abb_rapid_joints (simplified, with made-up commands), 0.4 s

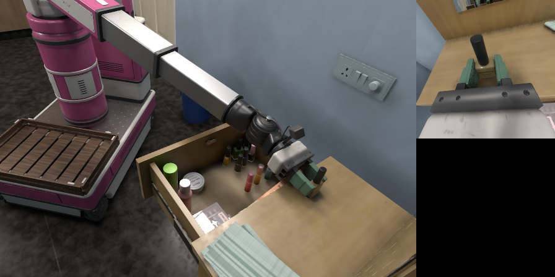R joints -62 79 237 237 -92 -16 -85, 542 1004 197, 69 70 -18, 71 -71 0, 35. Camera 962 799 664, -74 -9 -67, -18 98 7
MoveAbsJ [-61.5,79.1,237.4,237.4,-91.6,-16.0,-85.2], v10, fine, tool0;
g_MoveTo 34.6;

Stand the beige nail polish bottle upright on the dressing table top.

MoveAbsJ [-61.5,78.9,237.6,237.7,-90.7,-16.1,-86.3], v20, fine, tool0;
g_MoveTo 62.5;
